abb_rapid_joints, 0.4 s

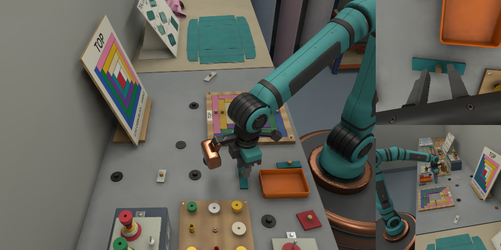R joints -33 -1 114 0 67 14, 535 304 35, 0 0 -100, -32 95 0, 30. Camera 638 907 767, 7 -74 -67, -100 -3 -6
MoveAbsJ [-32.7,-0.6,113.8,-0.2,66.7,13.9], vmax, fine, tool0;
g_MoveTo 30.4;

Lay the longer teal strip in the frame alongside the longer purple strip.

MoveAbsJ [-32.7,-0.3,114.8,-0.2,65.3,13.9], vmax, fine, tool0;
